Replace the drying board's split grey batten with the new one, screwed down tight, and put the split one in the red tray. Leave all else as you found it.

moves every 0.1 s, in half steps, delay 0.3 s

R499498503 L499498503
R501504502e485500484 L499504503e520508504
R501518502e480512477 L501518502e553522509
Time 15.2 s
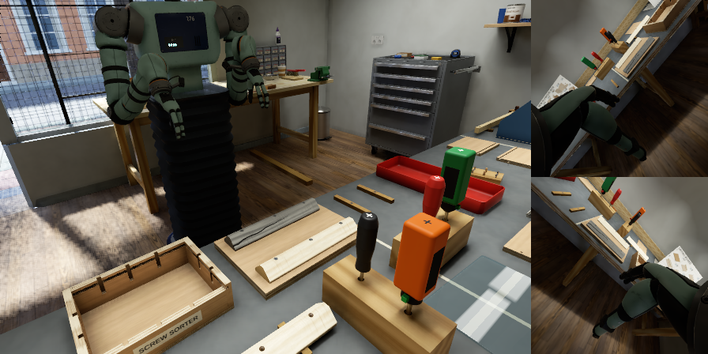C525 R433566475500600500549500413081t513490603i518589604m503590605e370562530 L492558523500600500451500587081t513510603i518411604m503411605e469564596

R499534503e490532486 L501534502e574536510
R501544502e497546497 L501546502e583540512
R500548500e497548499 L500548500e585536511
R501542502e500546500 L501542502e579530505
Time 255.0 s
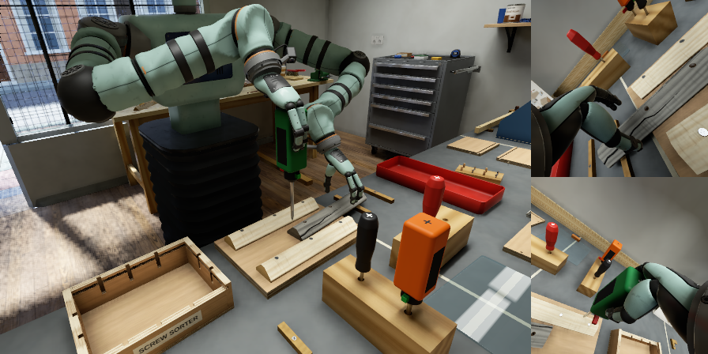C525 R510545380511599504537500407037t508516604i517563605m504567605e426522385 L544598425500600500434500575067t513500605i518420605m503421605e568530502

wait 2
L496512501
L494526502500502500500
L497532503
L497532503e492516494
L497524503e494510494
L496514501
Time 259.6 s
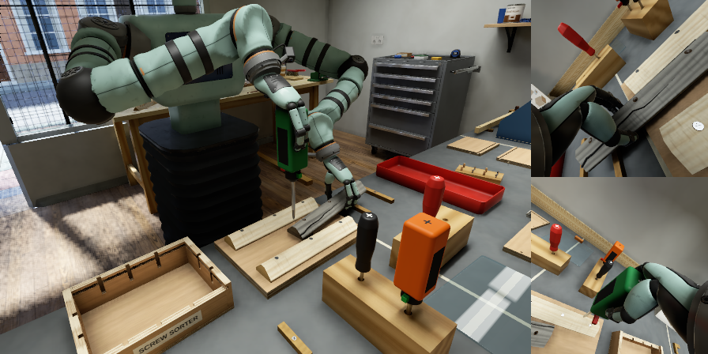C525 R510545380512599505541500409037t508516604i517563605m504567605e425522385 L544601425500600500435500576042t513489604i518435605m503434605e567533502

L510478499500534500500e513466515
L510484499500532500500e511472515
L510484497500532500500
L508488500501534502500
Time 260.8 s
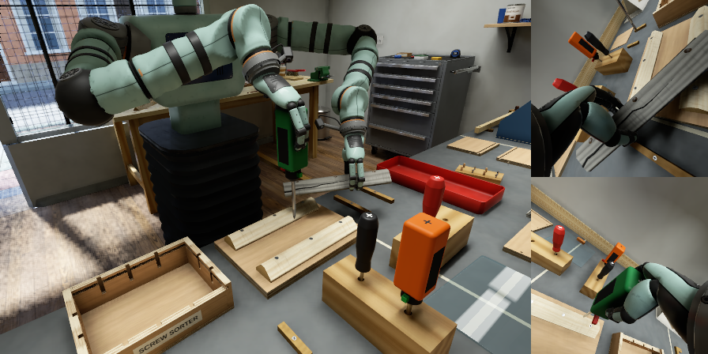C525 R510545381512599505542499409037t508516604i517563605m504567605e424523384 L551588423500600500505500600042t513489604i518435605m503434605e574511509

L512492498500536500500
L510492499500536500500
Ri501483496m499491498 L508492500500536500500
L508494500500536500500
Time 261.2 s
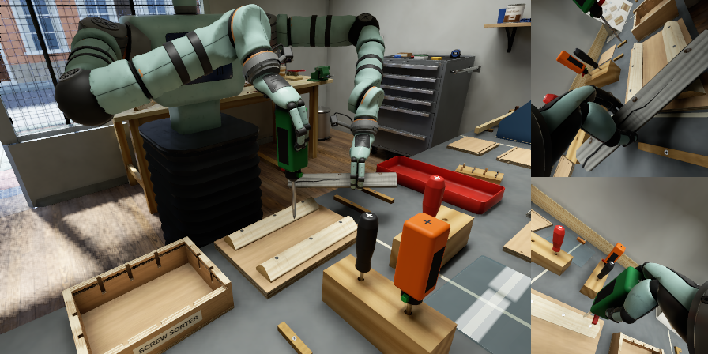C525 R510545380512599505542499409037t508516604i517563605m504567605e424523384 L554588423501600500532500595042t513489604i518435605m503434605e574504505

L506494500500538500500
L508494500500538500500
L508492498500536500500
L508492498500534500500
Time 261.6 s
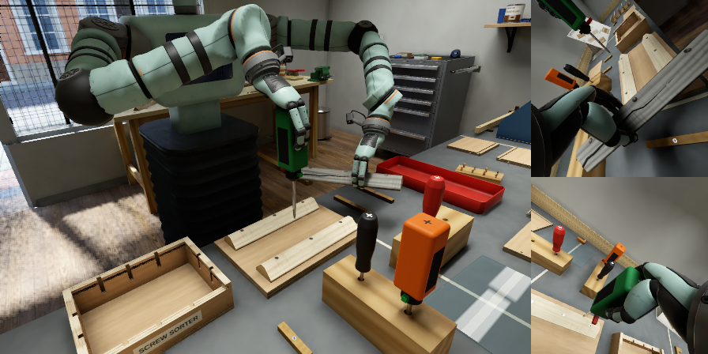C525 R510545381512599505542499409037t508516604i518563605m504567605e424523384 L556587422501600500554500584042t513489604i518435605m503434605e574510506

L506494500500530500500
L504494501500524500500e493506477
L502494499500518500500
L502494499499512498500
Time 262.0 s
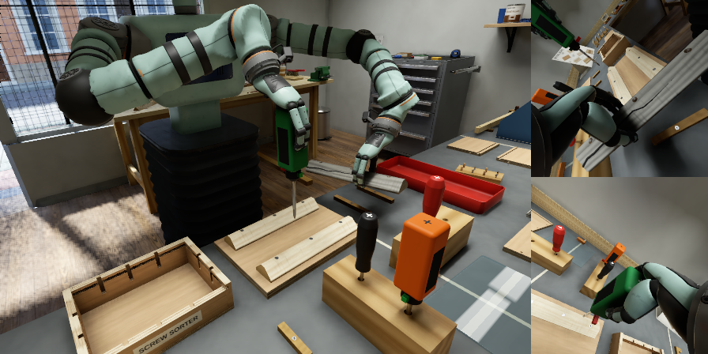C525 R510545380512599505542499409037t508516604i519563605m504567605e424523384 L558586422500600500574500567042t513489604i518435605m503434605e572516504

hold
hold
hold
B501503500
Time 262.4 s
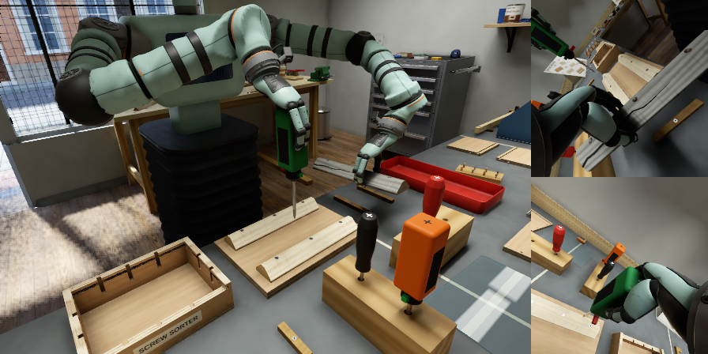C525 R510545380512599505542499409037t508516604i519563605m504567605e424523384 L560586421500600499582500557042t513489604i518435605m503434605e571517500

B502511500
B504522500
L506500506501500502500 B507533499
B509543499
B510551499
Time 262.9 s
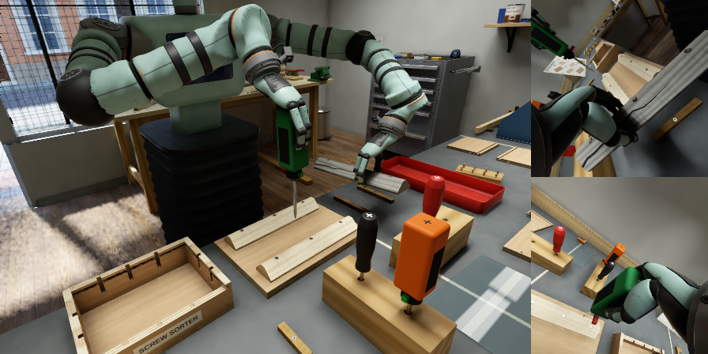C525 R512545381513599505542499409037t508516604i519563605m504567605e429523386 L561586422501600500582499557042t513489604i518435605m503434605e576517502

B511557499
L497494503 B512561499
B513563499
B513562499
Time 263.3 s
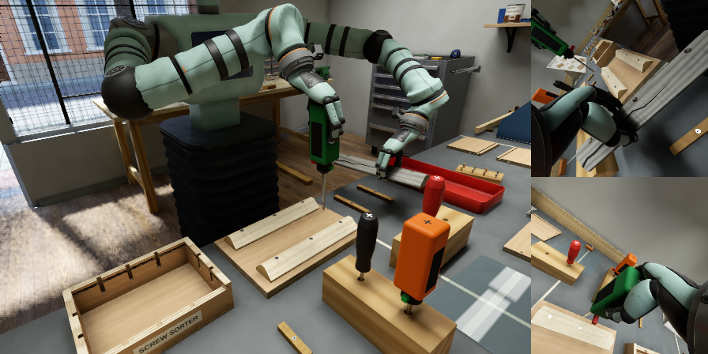C525 R529545388512599505542499409037t508516604i519563605m504567605e443523393 L578586429500600500582500557042t513489604i518435605m503434605e590517508

B512559499
B511555499
B509548500
B507539500
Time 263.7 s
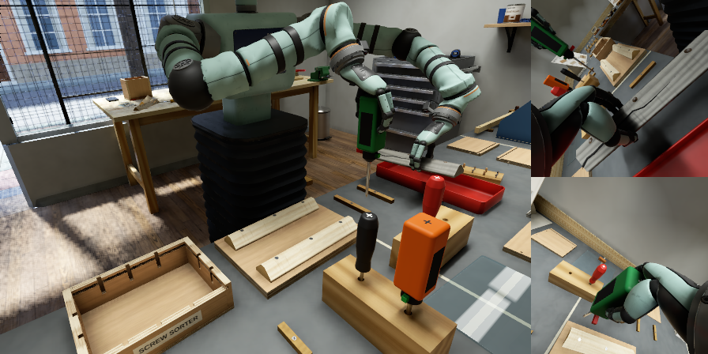C525 R554545399512599505542499409037t508516604i519563605m504567605e468523404 L604586440500600500582500557042t513489604i518435605m503434605e616517519

B506529499
B504518499
hold
hold
